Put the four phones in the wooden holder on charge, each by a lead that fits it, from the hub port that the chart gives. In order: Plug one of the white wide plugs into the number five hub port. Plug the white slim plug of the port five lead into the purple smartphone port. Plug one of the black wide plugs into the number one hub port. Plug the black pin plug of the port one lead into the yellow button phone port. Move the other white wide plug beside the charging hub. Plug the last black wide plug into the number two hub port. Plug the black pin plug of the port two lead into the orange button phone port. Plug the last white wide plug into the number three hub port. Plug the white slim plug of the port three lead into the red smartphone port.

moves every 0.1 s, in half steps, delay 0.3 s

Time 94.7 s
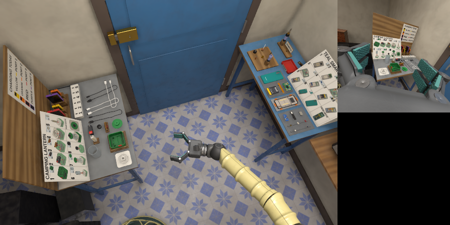C566 R495791336401506515516507599112e605735233

hold
B501500497
B503500490
R500500500 B505500480
B507500469
B510500459
R501498499 B512499450
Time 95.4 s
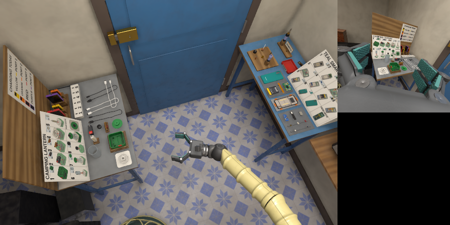C566 R498791336402507517518507598112e606735231

B514499442
B516499436
R500500497 B518499430
B519499425
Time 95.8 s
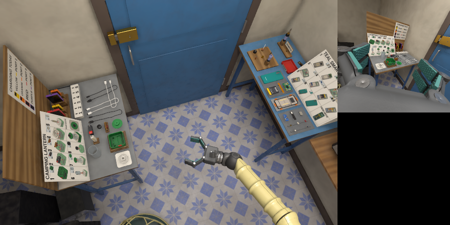C566 R518791330405506530530507595112e610735215

B520499422
B520498419
B520498418
B520498420
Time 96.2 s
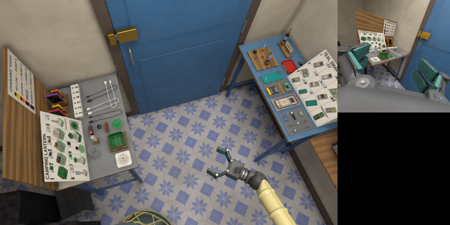C566 R548791316413506549550507586112e614735185

B520499423
B519499426
B517499430
B516499436
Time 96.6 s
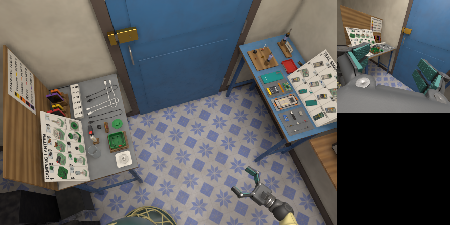C566 R578791293428506569569507572112e611735149

B514499443
R499500504 B512499451
B510499461
B508499470
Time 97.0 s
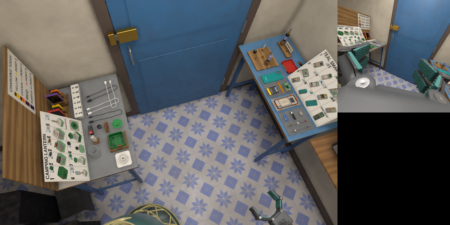C566 R599791269443506582582507556112e601735121

R499500504 B505500480
hold
R497498506 B503500499
B508500504
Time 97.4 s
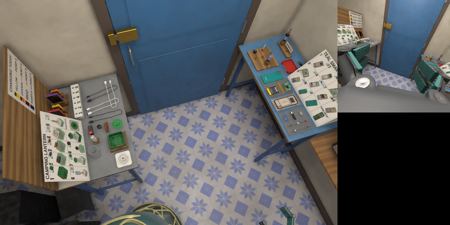C566 R607791254453506588588507547112e592735105

B515500507
B523500511
B530500515
B536500518
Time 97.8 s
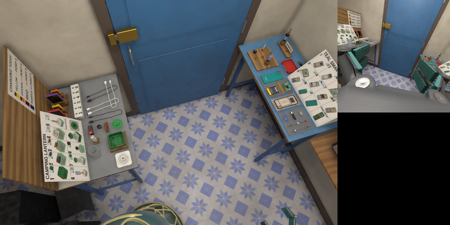C566 R609790256453506588588507547112e593735105

B542501521
B549501524
B554501524
B559501526
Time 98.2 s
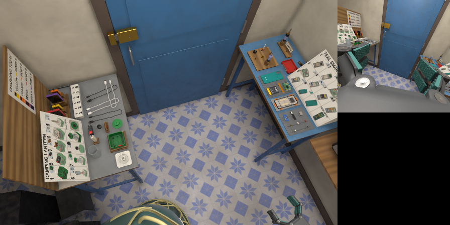C566 R621790272448506585586507551112e614735122

R499500501 B563502529
B566502530
B569502530
B572502531
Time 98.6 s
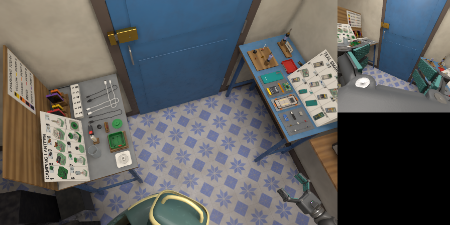C566 R635790294443506582582507557112e634735140

B573502532
B573502533
B573502533
B573502532
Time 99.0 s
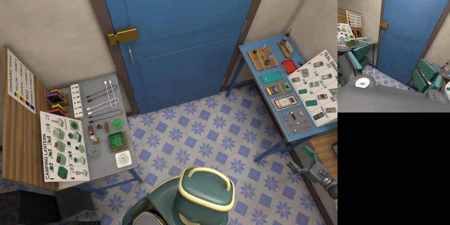C566 R652791327435506576576507564112e665735173

B571502532
B569502531
B565502529
B562502527
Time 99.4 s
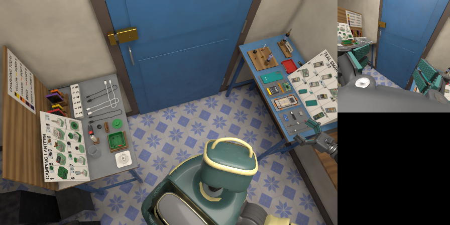C566 R666791363428506569569507572112e694735211

B557502525
B552501522
B547501520
B541501519
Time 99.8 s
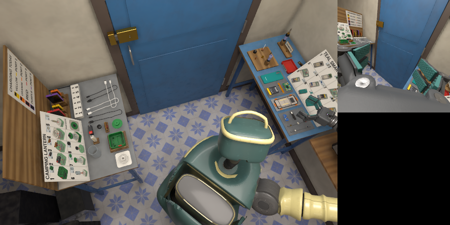C566 R676791396422506562563507578112e718735248

R499498499 B535501516
B528501512
B521500508
B513500504
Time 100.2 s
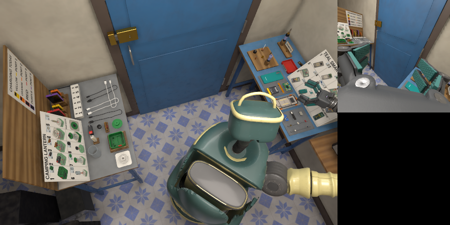C566 R681791421418506557558507582112e735735280

B506500503
B502500504
R496498499 B500500507
B500500512
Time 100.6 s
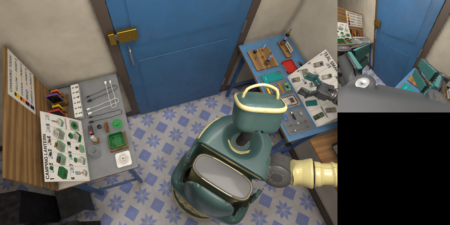C566 R683791428417506556556507582112e739735288

B501500517
B501500522
R497500503 B501500527
B501500532
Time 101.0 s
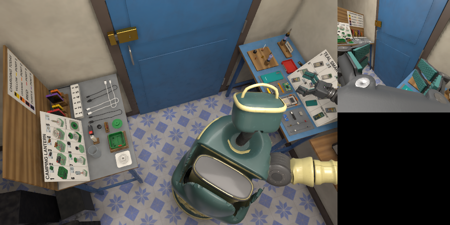C566 R680791431416506554554507584112e739735292

B502500537
B502500542
B503501547
B503501552
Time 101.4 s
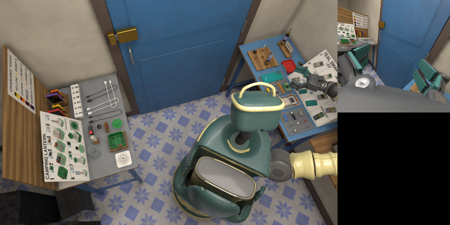C566 R670791442412506546547507588112e741735306

R497500503 B503501556
R496500502 B503501560
B504501563
B504501567
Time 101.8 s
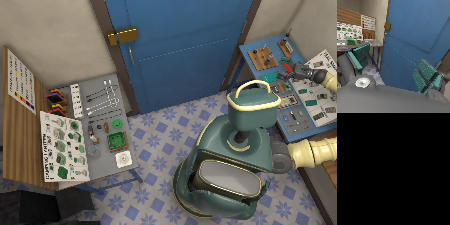C566 R652791457406506533533507594112e742735332

B504501570
B504501573
R497498500 B504501576
B504501579
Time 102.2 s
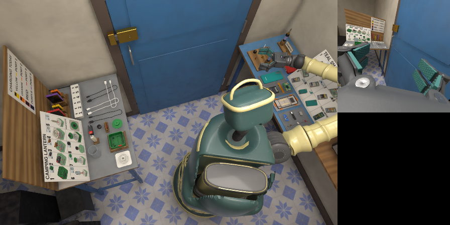C566 R620791475401506511512507599112e734735376

B504501581
B505501583
B505501584
B504501585
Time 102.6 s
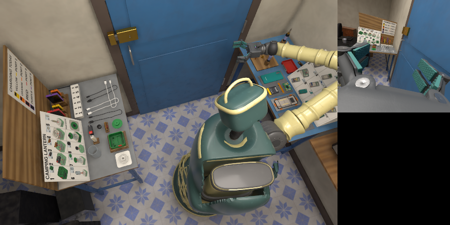C566 R588791485401506491491507599112e723735406

B504501586
R497498497 B505501587
B505501587
B504501587
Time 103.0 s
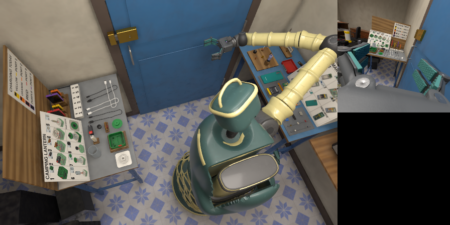C566 R546791487406506466467507594112e697735445

B504501587
B505501587
B505501585
B504501583
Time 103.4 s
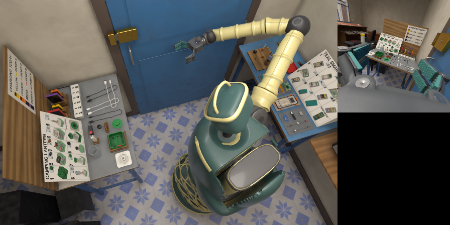C566 R504791479418506443443507582112e660735477

B504501582
B504501580
B504501578
B504501575
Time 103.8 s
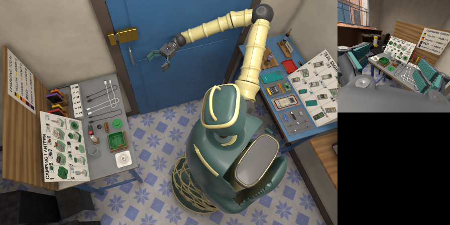C566 R462791458438506422422507563112e606735502

B503501572
B503502569
B503502566
R500500500 B503502562
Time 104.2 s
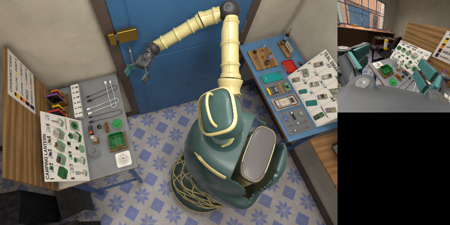C566 R437791436454506411411507546112e575735508

B503502558
B502502554
B502502549
B502502546
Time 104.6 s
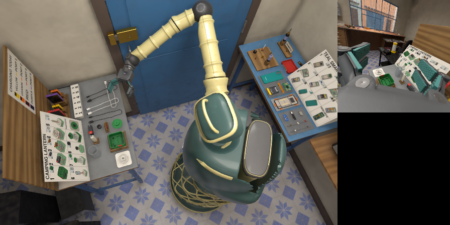C566 R418791411473506404404507528112e538735508

R501500499 B502502541
B501502536
B501502530
R503498500 B501502526
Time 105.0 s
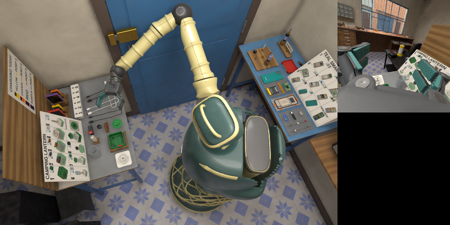C566 R406791388488506401401507512112e505735502

B500502520
R500500500 B500502515
R503498503 B500502511
hold
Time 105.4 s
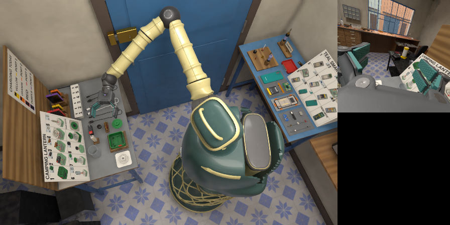C566 R402791377495506400400507505112e494735498

hold
hold
R496494513499504501500 B500500500
R492492528496508502500
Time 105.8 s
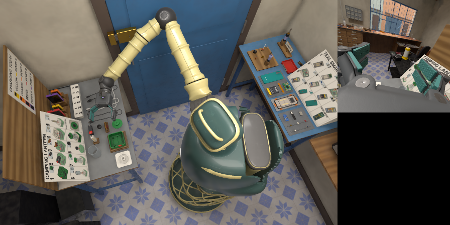C566 R400791373498506400400507503112e488735496

R487502546494520494500
R482514557493532485500
R478524564492542476500
R478530564492548470500
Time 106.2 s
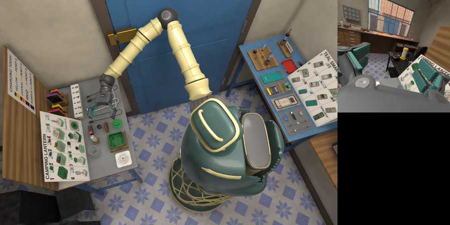C566 R399790378493505400401507507112e491737498

R478534564491550466500
R478534564489550465500
R479536563486548465500
R480536561485546466500
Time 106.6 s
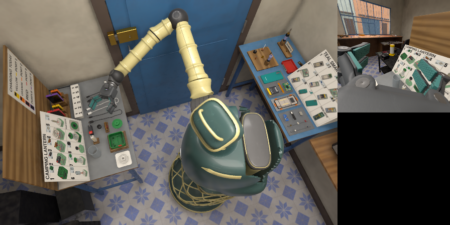C566 R394795391463503407411526537112e505747507

R483534553485540469500
R486528544487534473500
R488526538490532476460
R491522533492526479460
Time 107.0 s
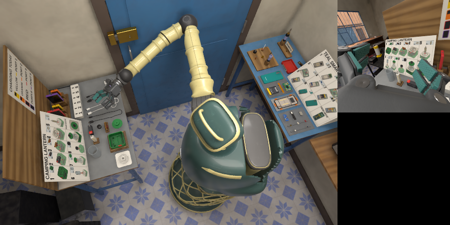C566 R390803405435507424437551559112e520765515

R494520530494522483460
R491516527497522486460e513530501
R491518527497522486478e507508501
R492518531497524483500e506500503
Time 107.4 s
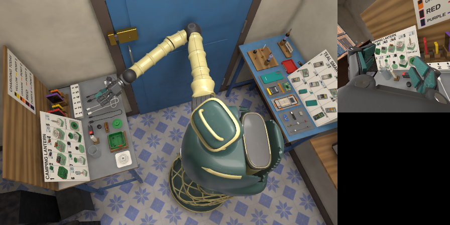C566 R387808413423514438460565565081e528784517

R490536543499532472500e503504500
R484536554506540464500e489474500
R483538558519544463500e467438499
R484536554529542464500e443404490
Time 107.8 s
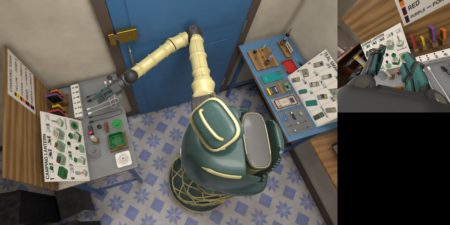C566 R385813420415523452480571568050e531789518

R486534550533542465500
R484534551536544468500
R484536554536546471500
R484536554535548475500
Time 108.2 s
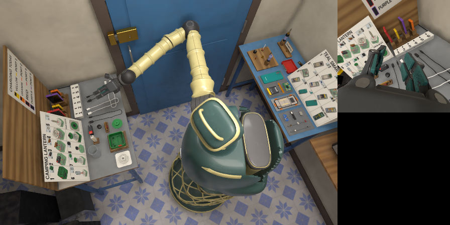C566 R382822433415550484520560577050e525778517

R486538556535550481500
R487538554535552484500
R487538551536552488500
R487538548538552492500
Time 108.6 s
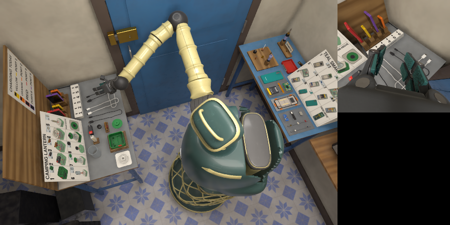C566 R378831446430564530560531574050e499748505

R487538548540550496500
R488538547541548498500
R490538540538542500500e379504407
R491534533531534502500e400512419
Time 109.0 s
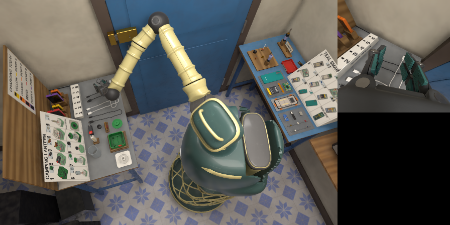C566 R376838457449557565583512555050e478739493

R492528528521524501500e434516445
R495524523513514498500
R496518516
R497510509
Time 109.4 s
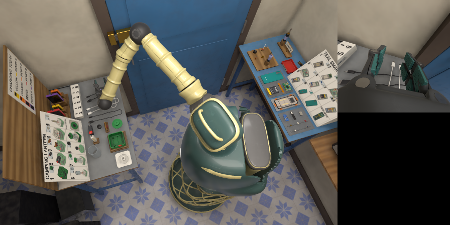C566 R373847466472536589596502529050e452741473

hold
hold
R500500497
hold
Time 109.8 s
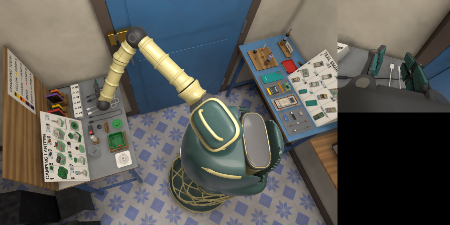C566 R372849469474534590596500527050e449743471

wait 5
R501498499
hold
hold
R500498500
R500494508
R503496520500500500480
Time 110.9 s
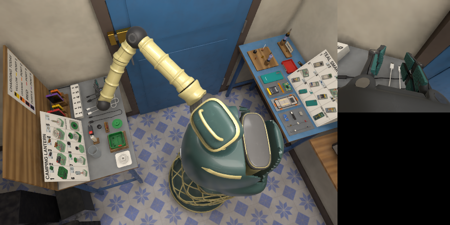C566 R372849468474535590596500527050e449743471

R505524532
R504552540
R502556535
R499540524
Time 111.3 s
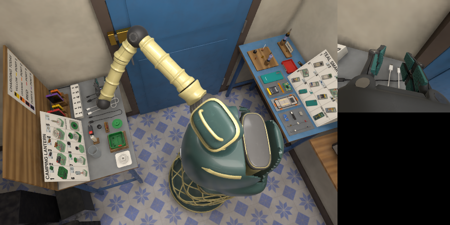C566 R373849471474535590596501527046e451742472

R502522510
R501508501
R500502500
R500502500
